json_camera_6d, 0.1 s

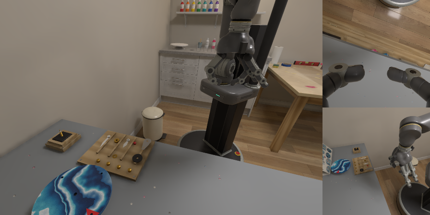R 241 -88 557, -2 86 50, 100 2 0, 34, tips 0 -30 158, 30 125 157, 0 27 160, -30 125 157. Base. Camera 486, 1 -86 -50
{"arm": {"position": [0.241, -0.088, 0.557], "rotation": [0.014, -0.504, 0.863, 1.000, 0.021, -0.004], "gripper": 0.034, "thumb": [0.000, -0.030, 0.158], "index": [0.030, 0.125, 0.157], "middle": [0.000, 0.027, 0.160], "ring": [-0.030, 0.125, 0.157]}, "base": [0.000, 0.000, 0.000]}

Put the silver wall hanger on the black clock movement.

{"arm": {"position": [0.240, -0.088, 0.558], "rotation": [0.014, -0.504, 0.863, 1.000, 0.019, -0.005], "gripper": 0.034, "thumb": [0.000, -0.030, 0.157], "index": [0.030, 0.126, 0.157], "middle": [0.000, 0.027, 0.160], "ring": [-0.030, 0.126, 0.157]}, "base": [0.062, -0.002, -0.064]}
